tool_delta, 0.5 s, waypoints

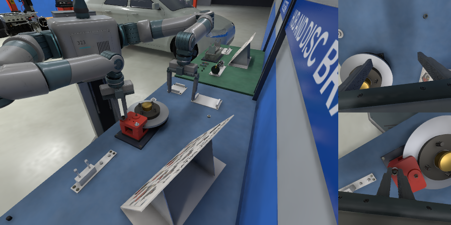R -210 473 572, 0 100 0, 90 0 44, 16. L 72 428 706, 0 100 0, 88 0 -48, 126. Base. Camera 607, 1 62 79, 100 -2 0

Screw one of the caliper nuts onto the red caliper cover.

R500499503500500646484 L500500500500500500500 B500500500
